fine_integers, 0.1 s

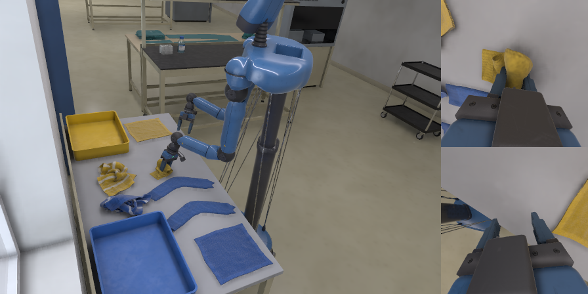R 458 -175 926, 5 42 -90, 99 -12 0, 70. L 456 170 843, 27 15 -95, -45 -86 -26, 34. Base. Camera -136 1656 2045, 15 -83 -54, -96 -24 11
45772,-17474,92615,-21015,-18675,-4717,6979,45564,17006,84344,-28170,7243,-3396,3388,0,0,0

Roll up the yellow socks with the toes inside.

45796,-17465,92613,-21017,-18675,-4713,6979,45582,17005,84223,-28227,7261,-3294,3087,-1,-10,1
